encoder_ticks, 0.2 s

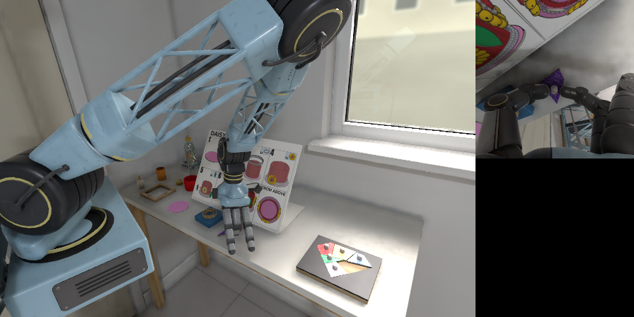R joints 37 58 55 133 106 -46 5, 473 85 773, -14 -1 -99, -33 -94 5, 17, tips 0 -21 157, 30 121 160, 0 19 160, -30 124 157. Torso joints 489. Camera 102 -534 1326, 52 76 -38, 81 -58 -6
2464,2703,2675,3557,3257,1527,2108,17,0,-21,157,30,121,160,0,19,160,-30,124,157,489

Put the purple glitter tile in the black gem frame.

2460,2706,2670,3557,3250,1529,2114,17,0,-21,158,30,126,156,0,19,160,-30,124,157,490
